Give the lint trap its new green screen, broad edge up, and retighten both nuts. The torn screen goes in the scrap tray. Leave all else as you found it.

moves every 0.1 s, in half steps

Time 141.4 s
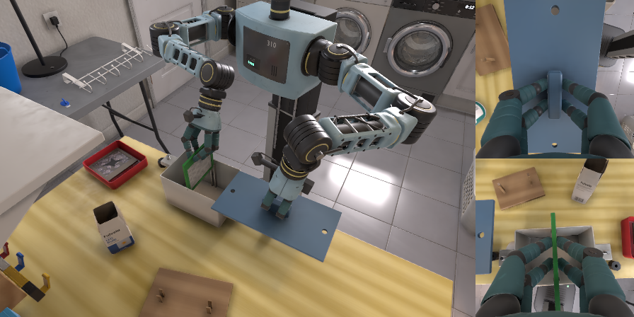C544 R470640398472586457416500554000t519491630i519508631m481509630r481493631e442594485 L521640356485598509550500586013t519515631i519485630m481485630r481515630e595601388

R503570508
R502574505
R502572505
R500568504
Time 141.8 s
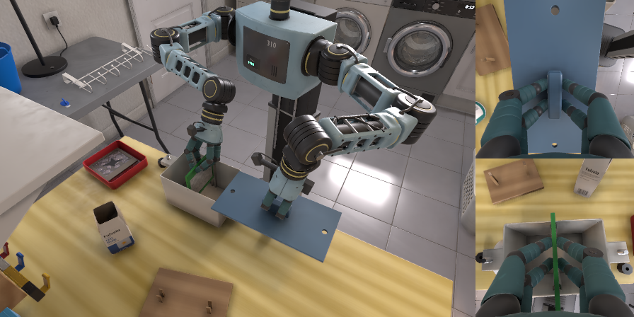C544 R471652398472586457416500554000t519491630i519508631m481509630r481493631e442599485 L521640356485598509550500586013t519515631i519485630m481485630r481515630e595601388

R500564504
R500556504
R500544504
R502530505
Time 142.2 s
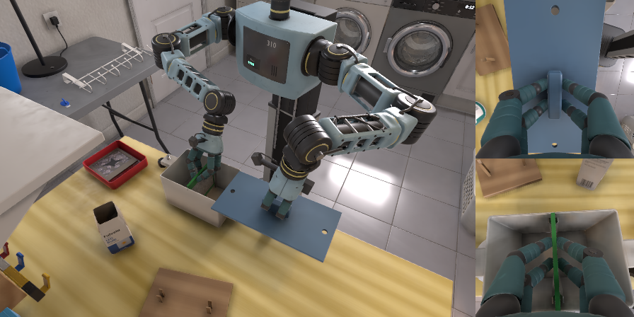C544 R471661398472586457416500554000t519491630i519508631m481509630r481493631e442603484 L521640356485598509550500586013t519515631i519485630m481485630r481515630e595601388

R502520505
R501510503
hold
hold
hold
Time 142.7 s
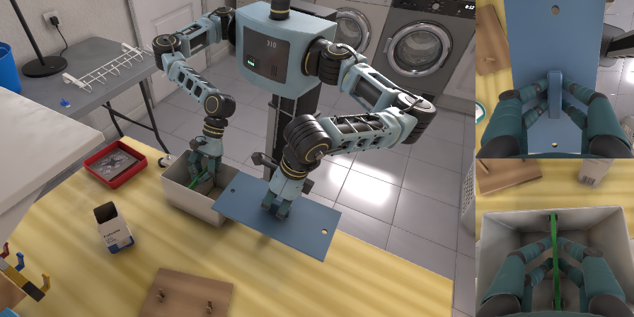C544 R471662398472586456416500554001t519491631i519508631m481510630r481493631e442605484 L521640356485598509550500586013t519515631i519485630m481485630r481515630e595601388

Rt500506498i500489496m500491496r500508497
Rt499500500i500499500m500501500r500499500
Rt500498500i500502500m500502500r500498500
Rt500496500i500504500m500504500r500496500
Rt500491500i500510499m500509500r500489500
Rt500491500i500511499
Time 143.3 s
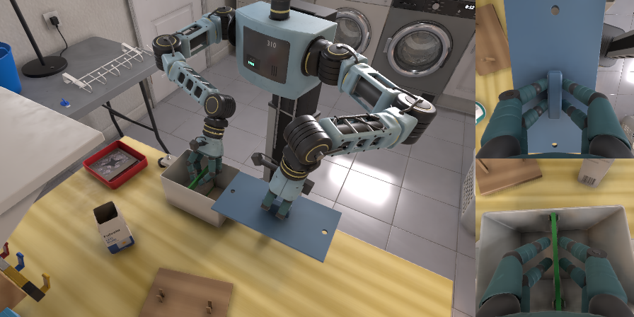C544 R471663398472586456416500554014t518484631i519515631m481516631r481486631e442605484 L521641356485598509550500586013t519515631i519485630m481485630r481515630e595601388

Rt500495500i500507499m500505500
Ri500502500
R500492504
R500478504
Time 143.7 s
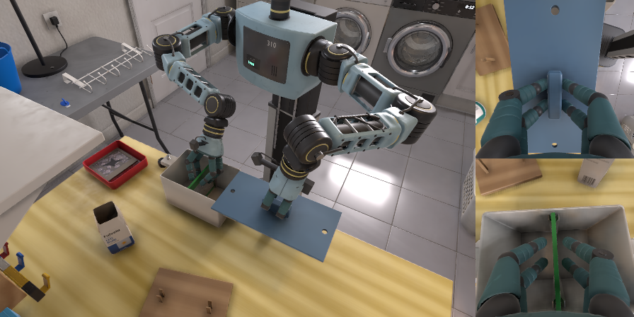C544 R471662398472586456416500554022t518481631i519519631m481519631r481481631e442605484 L521640356485598509550500586013t519515631i519485630m481485630r481515630e595601388

R498456504506498496500
R497428501515496491500m500500501
R496416500523494486500
R497422501527492483500
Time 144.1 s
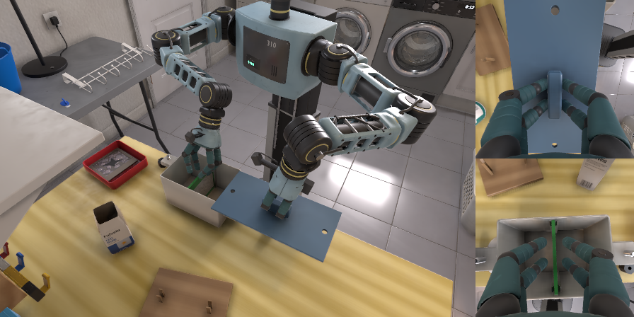C544 R470652398477590463415500552022t518481631i519519631m481519631r481481631e442601484 L521640356485598509550500586013t519515631i519485630m481485630r481515630e595601388

R499440502522492483500
hold
hold
hold
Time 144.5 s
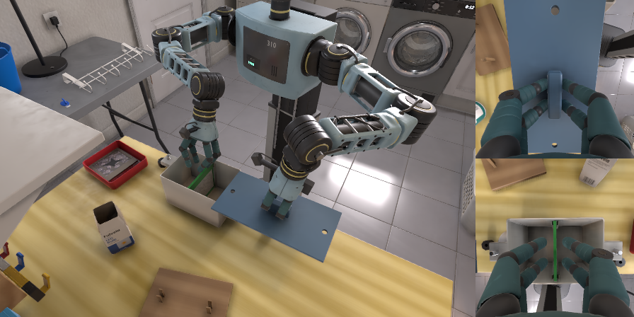C544 R470647398484594470413501550022t518481631i519519631m481519631r481481631e444598483 L521641356485598509550500586013t519515631i519485630m481485630r481515630e595601388

hold
hold
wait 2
R489498517503502497500t500490500i500510500m500510500r500490500 L487496514
R474498535507504494500 L473496528
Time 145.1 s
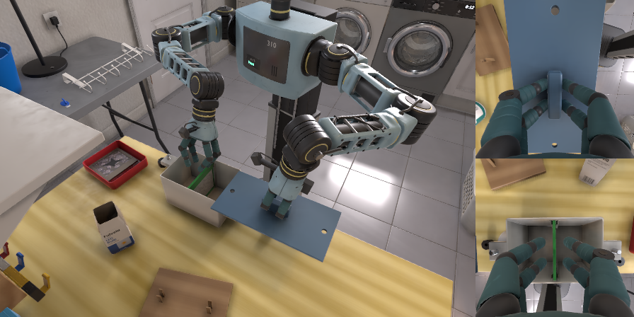C544 R470647399484594470413501550031t518476631i519523631m481523632r481477632e444598483 L521640356485598509550500586013t519515631i519485630m481485630r481515630e595601388

R453498569513508490500 L447496554
R434498600517512485500 L423496576
R421500625522514483500 L406496595
R416506638526516480500 L397498606
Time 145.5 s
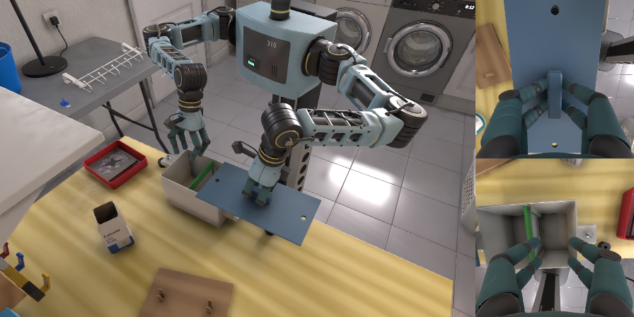C544 R460647413489597479417503555041t518471631i519529631m481529632r481471631e435598492 L509640367485599508550500586013t519515631i519485630m481485630r481515630e590602386

R411524638527518481500 L393500609
R406544630528518479500 L391502608e410506486
R402568615530518480500 L390506608e398500490
R401588602529518482500 L387512602
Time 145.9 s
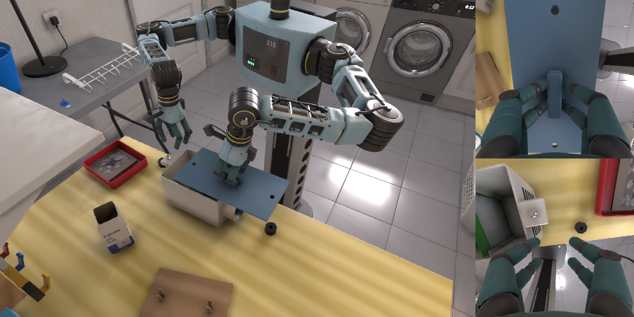C544 R446654433499600494423503563041t518471631i519529631m481529632r481471631e425602508 L492641383485599508550500586013t519515631i519485630m481485630r481515630e577603384

R409606583527516483500 L385518597
R424612568523514488500 L389520588
R448600546 L410518570
R474578526508506497500 L433514550
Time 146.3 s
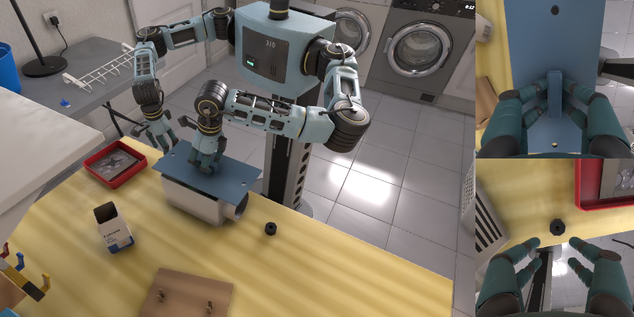C544 R434671442506600505427500569041t518471631i519529631m481529632r481471631e423609515 L475645396486599509550500586013t519515631i519485630m481485630r481515630e560604384

R493548512 L463508530
R500524504 L483502515
hold
hold
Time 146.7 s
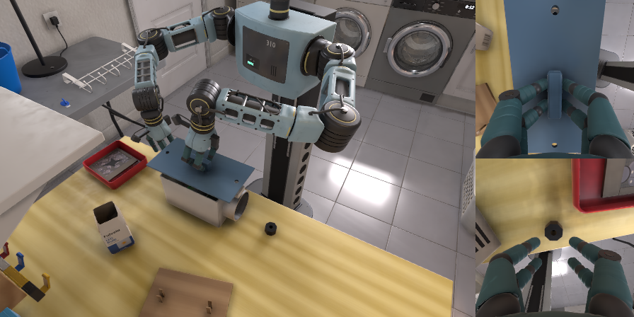C544 R434675443506600506428500569041t518471631i519529631m481529632r481471631e423611516 L471646399485599509550500586013t519515631i519485630m481485630r481515630e555605385

hold
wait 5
L504498502
R502498501 L504498500
hold
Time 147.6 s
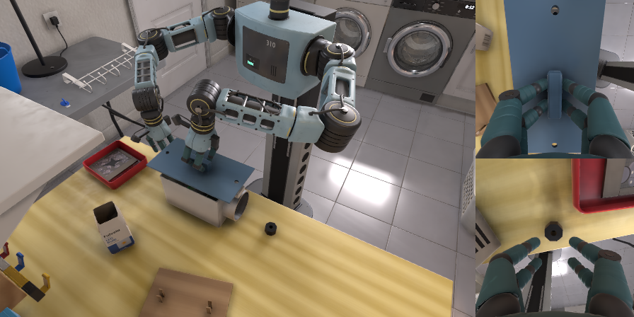C544 R433675443506600506428500569041t518471631i519529631m481529632r481471631e423611516 L472646398485598509550500586013t519515631i519485630m481485630r481515630e555605385

hold
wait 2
L503504503
L502510505
L500512504500502500500
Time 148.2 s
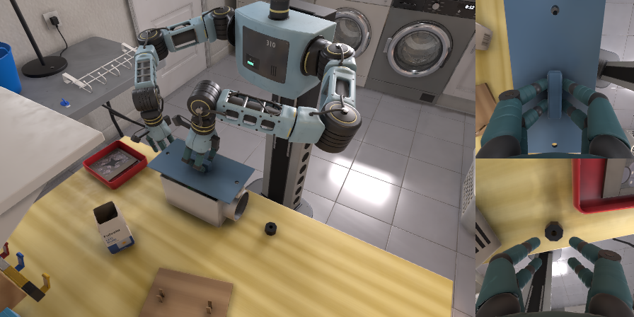C544 R433675443506600506428500569041t518471631i519529631m481529632r481471631e423611515 L472647398485598509550500586013t519515631i519485630m481485630r481515630e555606385

L501508503
L502504501
L504500502
L505500504
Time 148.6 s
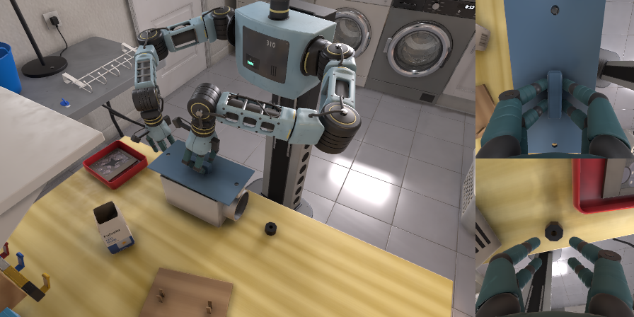C544 R433675443506600506428500569041t518471631i519529631m481529632r481471631e423611515 L472648398485598509551500586013t519515631i519485630m481485630r481515630e555606385

L504500506
L502500505
L499500502
Lm500530483r500469481
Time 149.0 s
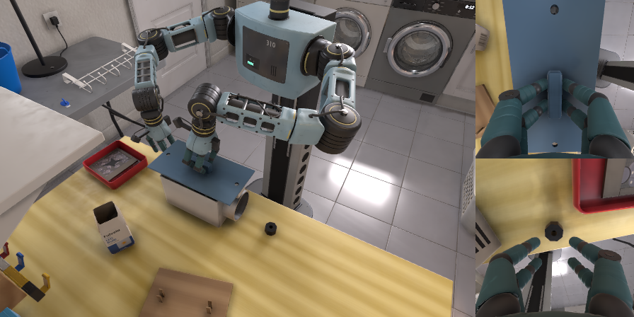C544 R434675443506600506428500569041t518471631i519529631m481529632r481471631e423611515 L472648399485598509551500586013t519515631i519485630m481485630r481515631e555606385

L500500500
L502500501
L504500502
hold
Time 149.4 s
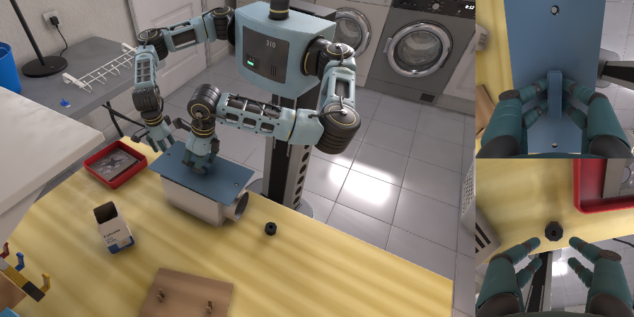C544 R433675443506600506428500569041t518471631i519529631m481529632r481471631e423611515 L472649399485598509551500586013t519515631i519485630m481485630r481515630e555607385

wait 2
L503506503
L503512503
L501516503
L502512501
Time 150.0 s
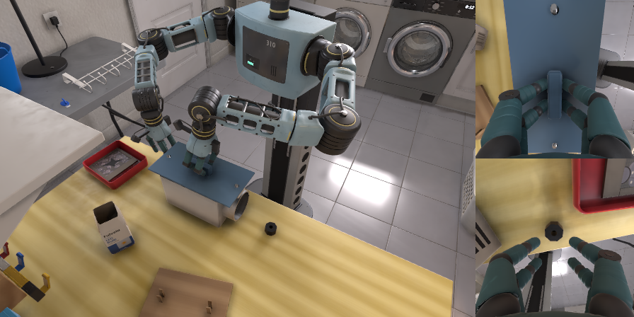C544 R434675443506600506428500569041t518471631i519529631m481529632r481471631e423611516 L472651399485598509551500586013t519515631i519485630m481485630r481515630e555607385

hold
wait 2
L503500503t500486495i500523489m500523489r500476488
Lt500495499i500508497m500508497r500491497
Lt500501500i500499500m500499500r500501500
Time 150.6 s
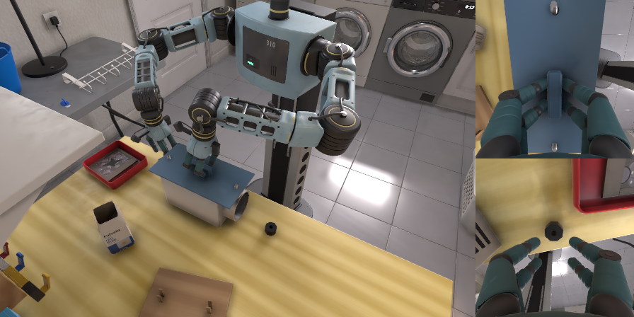C544 R434675443506600506428500569041t518471631i519529631m481529632r481471631e423611515 L472652399485598509551500586015t519515631i519484631m481484631r481515631e556608385

Lt500503500i500497500m500497500r500503500
Lt500505500i500496500m500496500r500505500
Lt500514500i500488500m500488500r500513500
Lt500511500i500488500m500488500r500511500
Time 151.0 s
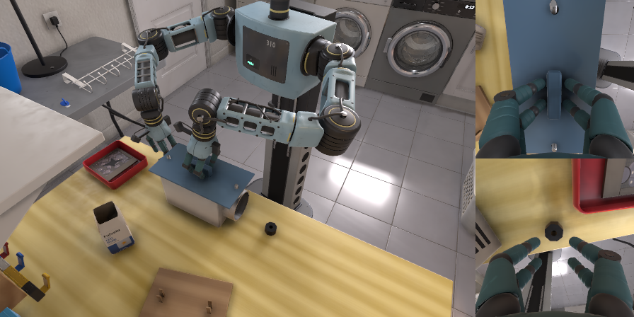C544 R433675443506600506428500569041t518471631i519529631m481529632r481471631e423611515 L472652399485598509551500586033t519525631i519476631m481476631r481524631e556608385

Li500492500m500492500
Li500498500m500497500r500503500
hold
L502496501
L502488501
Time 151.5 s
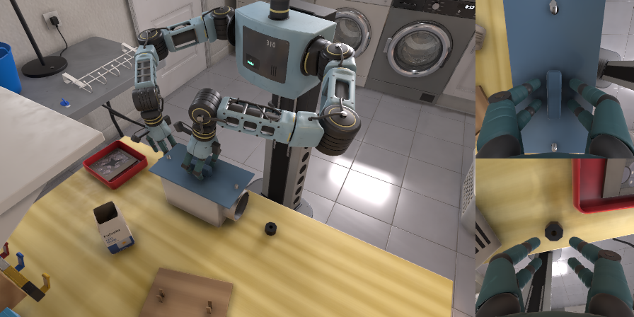C544 R434675443506600506428500569041t518471631i519529631m481529632r481471631e423611515 L472652399485598509551500586041t519529631i519471631m481471631r481528631e556608385

L503478499500498500500
L513458495499494497500
L530446486500488496500e518474494
L567452470501472492500e548476490
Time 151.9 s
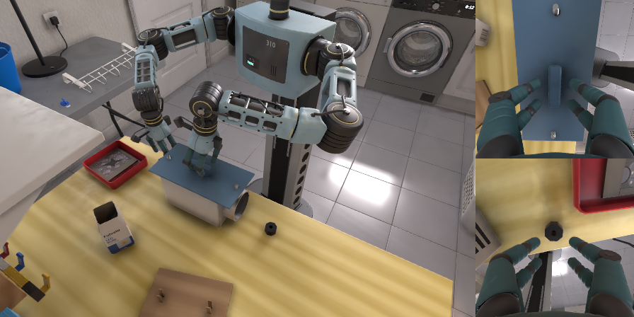C544 R433675443506600506428500569041t518471631i519529631m481529632r481471631e423611515 L474646397486599508548500588041t519529631i519472631m481471631r481528631e556606385

L601470451504458486500e579480488
L628486439504446484500
L642494432503442482500
L644498430501438481500
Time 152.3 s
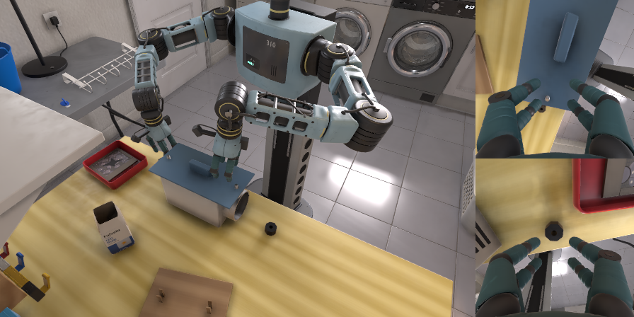C544 R434675443506600506428500569041t518471631i519529631m481529632r481471631e423611515 L493643388491599507522495597041t519529631i519472631m481471631r481528631e571603383

L644506430501436481500
L641524433500434478500
L633548437499430478500
L614580446496430479500
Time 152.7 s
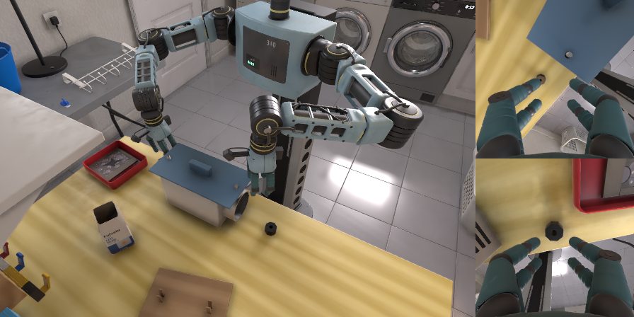C544 R434675443506600506428500569041t518471631i519529631m481529632r481471631e423611515 L514647377499600506486494599041t519529631i519472631m481471631r481528631e588603386

L592608456495434481500
L567628470494442482500
L547632481495454487500
L530614491e503520503
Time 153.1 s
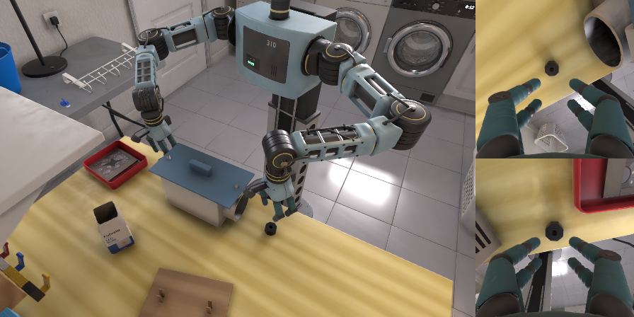C544 R434675443506600506428500569041t518471631i519529631m481529632r481471631e423611515 L525667372507600505456499590041t519529631i519472631m481471631r481528631e595606388

L516584498498486495500e496514500
L508550501
L504524502498498499500
L501508503
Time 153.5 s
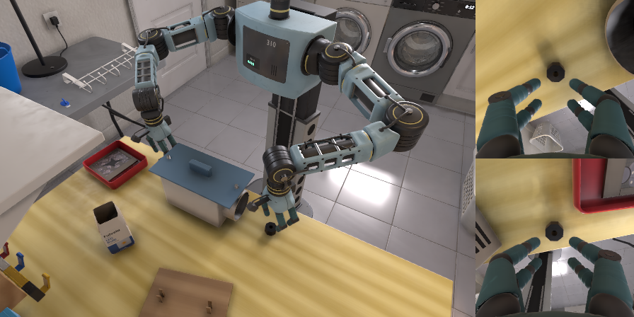C544 R434675443506600506428500569041t518471631i519529631m481529632r481471631e423611515 L526675371508600504453500588041t519529631i519472631m481471631r481528631e595608389

hold
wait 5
L498498504
hold
hold
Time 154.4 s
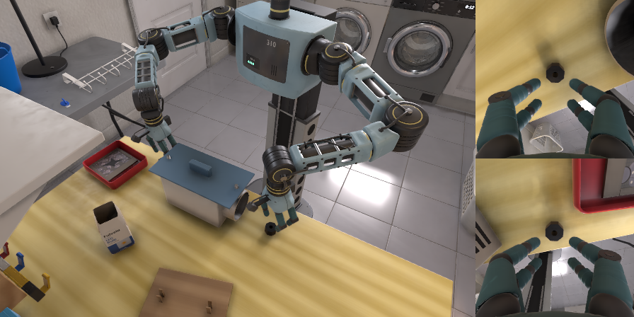C544 R434675443506600506428500569041t518471631i519529631m481529632r481471631e423611515 L526675372508600504453500588041t519529631i519472631m481471631r481528631e595608388

hold
hold
R501510503500502500500 L501510503500502500500
R502522501500506500500 L501520503499504502500
R502534501 L499532502
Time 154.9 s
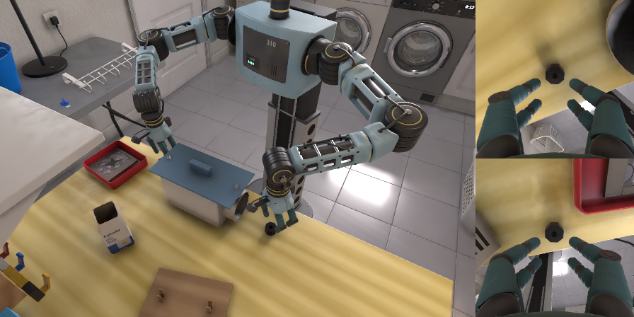C544 R434677443506600506429500571041t518471631i519529631m481529632r481471631e423612515 L526677372508600504454500589041t519529631i519472631m481471631r481528631e595609388

R502540501500506500500 L499538502
R501540503 L499538502500502500500
R500536504 L501536503
R500528504 L501528503
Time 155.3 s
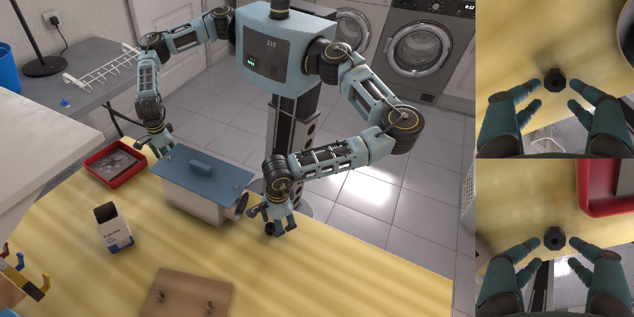C544 R434683443506600506431500572041t518471631i519529631m481529632r481471631e424614514 L526683371508600504455500589041t519529631i519472631m481471631r481528631e594610388

R501522503 L501520503
R501514503 L500512504
hold
hold
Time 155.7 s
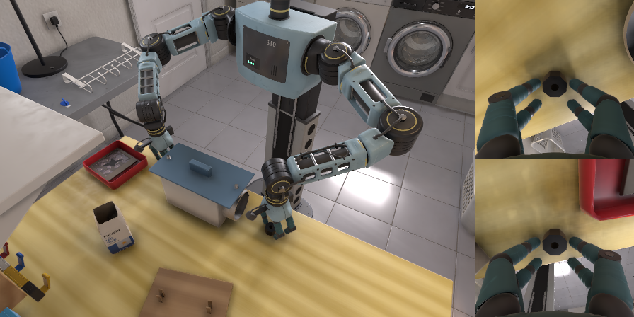C544 R434686443506600506431500572041t518471631i519529631m481529632r481471631e424616514 L526685372508600504455500589041t519529631i519472631m481471631r481528631e594611388

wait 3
R498500504
hold
hold
Rt500505500i500495500m500494499r500506499 Lt500495500i500505500m500505500r500495500
hold
Ri500495500r500505500 Lt500495500i500505500m500505500
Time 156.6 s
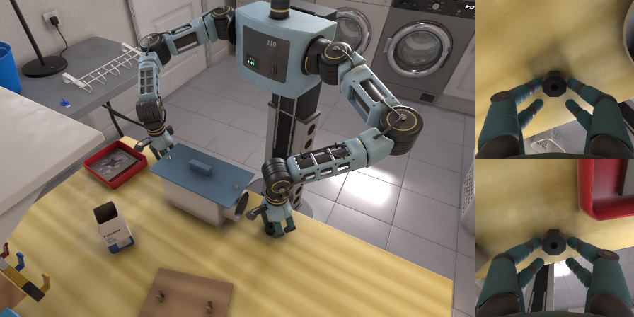C544 R434686443506600506431500572034t518475631i519526631m481525631r481475631e424616514 L526685372507600504455500589033t519525631i519475631m481475631r481525631e594611388

Rt500504500i500495500m500495500r500505500 Lt500495500i500505500m500505500r500496500
Rt500504500i500495500r500504500 Lt500495500m500505500r500496500
Rt501500500i500499500m500500501r500501500 Lt500497499i500505499m500504499r500496499
Rt500503499i500494498m500496499r500505499 Lt500495498i500510497m500508498r500492498
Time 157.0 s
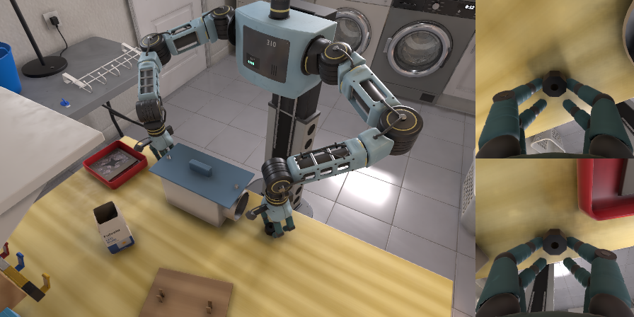C544 R434686443506600506431500572030t519477631i519523631m481522631r481479631e424616514 L526685372507600504455500589029t519522631i519477631m481480631r481520630e594611388

Rt500506498i500489497m500491497r500509497 Lt500493497i500514495m500511496r500489496
Rt500508498i500487496m500488496r500512496 Lm500509497r500491497
Lt500491498i500514496m500507498r500493498
R501498503t500509498i500486496m500494498r500506498 L501496503
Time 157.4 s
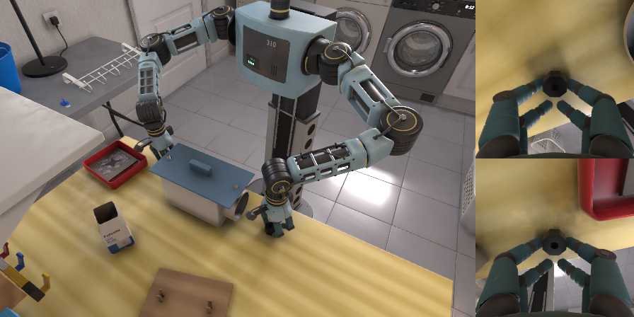C544 R434686443506600506431500572028t519478630i519522631m481511628r481490627e424616514 L526686372508600504455500589027t519522630i519478631m481490627r481510627e594611388

R499492502 L501492503
R499484502 L501482503i500514496
R501472503 L499472502
R501472503 L501470503
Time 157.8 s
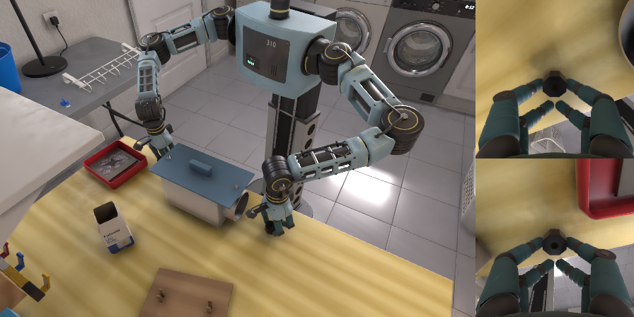C544 R434683443506600506431500572027t519478631i519522631m481509627r481492627e424615515 L526683372507600504455500589027t519521631i519478631m481491627r481509627e594611388

R501478503 L501478503
hold
hold
hold
hold
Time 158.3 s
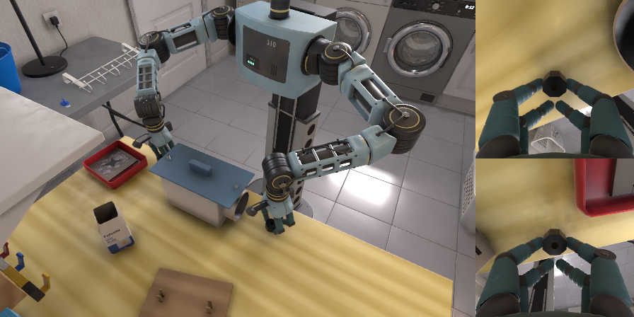C544 R434681443506600506431500572027t519478631i519522631m481509627r481492627e424614515 L526681372508600504455500589027t519521631i519478631m481491627r481509627e595610388

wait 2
R501488503 L501488503
R501472503 L499474502
R501446503497490501500 L498452504500498500500
R500422500497476501500 L495434507500494500500
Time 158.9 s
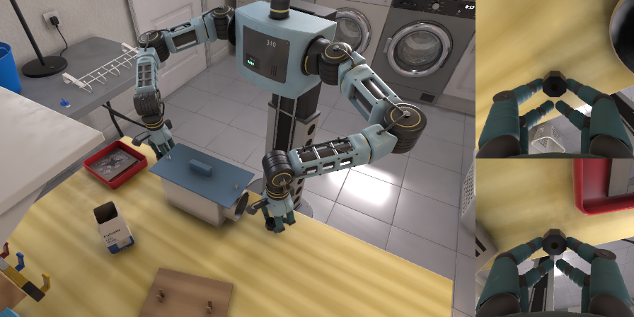C544 R434678443506600506430500571027t519478631i519522631m481509627r481492627e423612515 L526678371508600504454500589027t519521631i519478631m481491627r481509627e595609389

R500406496496446500500 L490418513500488500500
R500398489496416500500 L484410517500480500500
R499398482496392500500 L477406523500472500500
R497402475495376502500 L471404527500466500500e480478490
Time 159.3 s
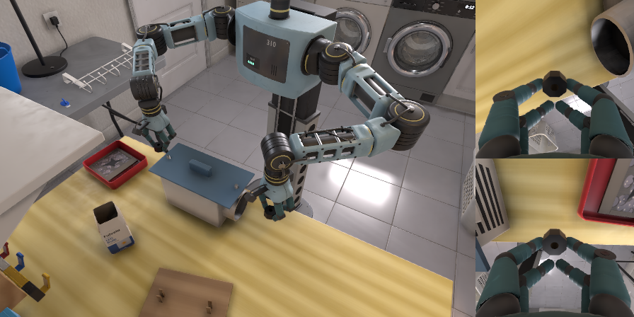C544 R433663441503600505409501541027t519478631i519522631m481509627r481492627e423606514 L524665373507600504447500585027t519521631i519478631m481491627r481509627e595607388

R495406470495370502500 L466406529500460500500
R497410466497366503500 L462406534500458500500
R499414461497364501500 L458408537500456500500
R500422454498364504500 L452414541500454500500
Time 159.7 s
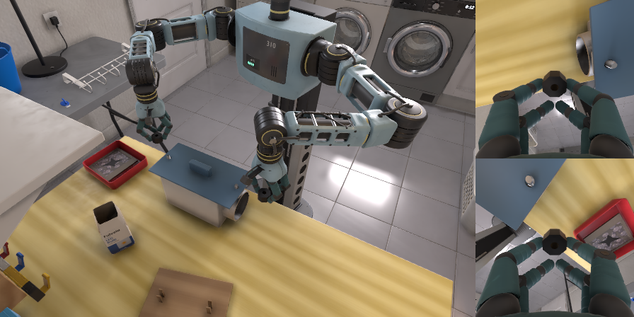C544 R433649435499600503404500472027t519478631i519522631m481509627r481492627e424600509 L518650378506600505430500571027t519521631i519478631m481491627r481509627e590603386

R504434445500364504500 L446426545502452501500
R510448435502366505500 L438440550502450501500
R517472425504368506500 L433464552502454501500
R522492418504376506500 L433486552500458500500
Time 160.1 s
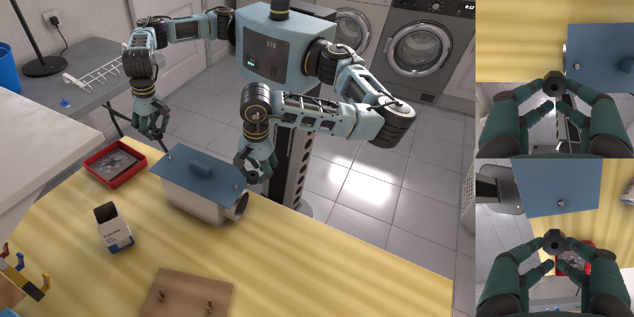C544 R434640425495600502446499416027t519478631i519522631m481509627r481492627e429595500 L509640385504600507414500550027t519521631i519478631m481491627r481509627e582601384

R521506429502398505500 L444502546500466500500
R518510447503424503500 L457506536500476500500
R512506471501454503500 L475506524
hold
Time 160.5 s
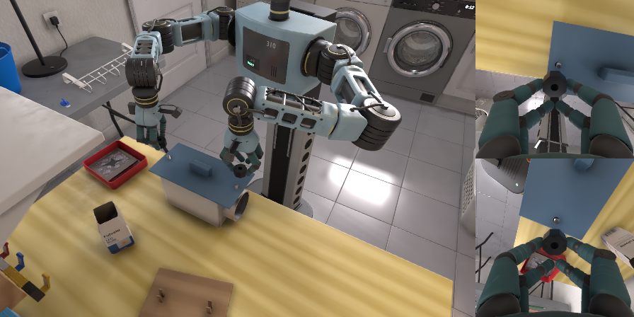C544 R436641415492600501491501400027t519478631i519522631m481509627r481492627e436595491 L501641390503600507407500537027t519521631i519478631m481491627r481509627e574602383

R503500497 L496500509502496501500
hold
hold
L499498502500500500500
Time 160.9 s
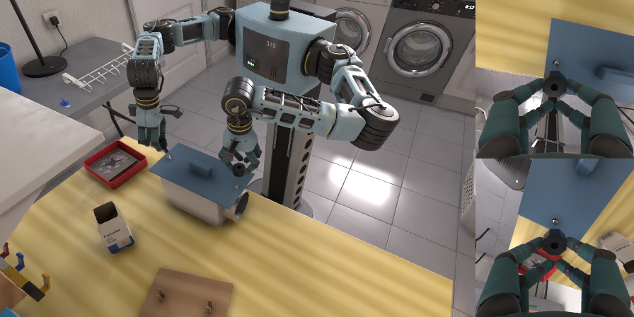C544 R437641415491600501495500400027t519478631i519522631m481509627r481492627e436595491 L500641391503600508406500535027t519521631i519478631m481491627r481509627e574602383

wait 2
Ri501486496
Ri501486496
Ri501486496
Ri501486496
R501500503i501486496 L501502503
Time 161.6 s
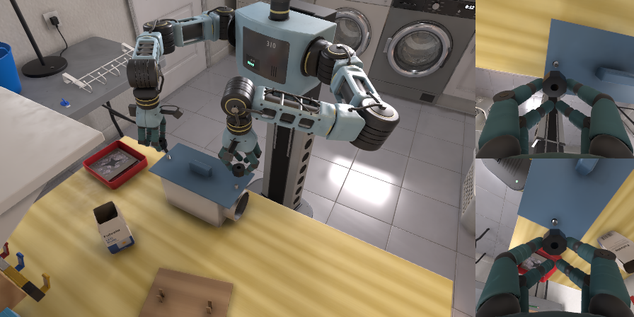C544 R437641415491600501495500400027t519478631i519522631m481509627r481492627e436595491 L500641391503600508406500535027t519521631i519478631m481491627r481509627e574602383

R507512503i501486496 L497512497
R514526504i502486496 L493526491
R518542503i502486496 L490542487
R519550501i502486496 L490550487
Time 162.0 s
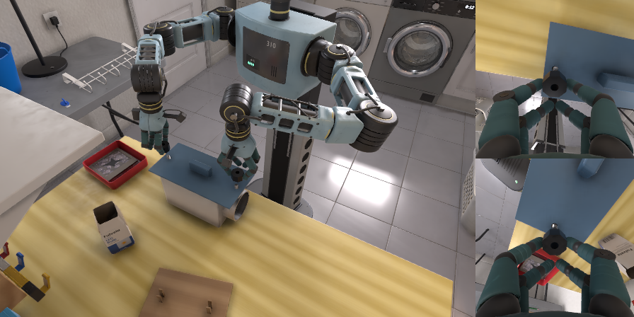C544 R439646414491600501495500400027t519478631i519522631m481509627r481492627e436596491 L499646389503600508406500535027t519521631i519478631m481491627r481509627e573603383

R514544502i502486495 L493544491
R510532502i502486495 L497534497
R505520504i502486495 L500520500
R502512505i502486496 L501512503
